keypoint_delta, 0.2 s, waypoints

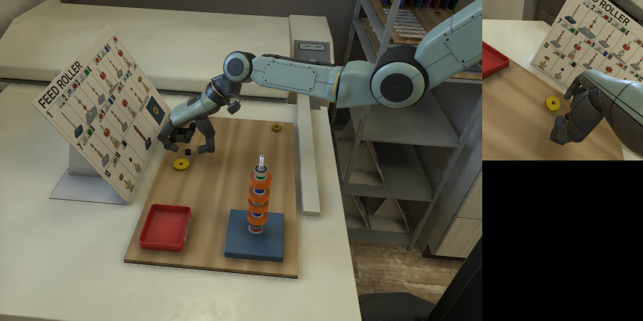R -116 622 781, -3 99 -11, -100 -3 3, 28, tips 22 24 128, 22 89 130, 8 52 89, -13 48 80. Base. Camera 663, 2 64 77, 100 -3 0

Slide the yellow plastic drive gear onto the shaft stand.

R500500498495499503504500502t500500500i500500500m500500500r500500499 B500500500
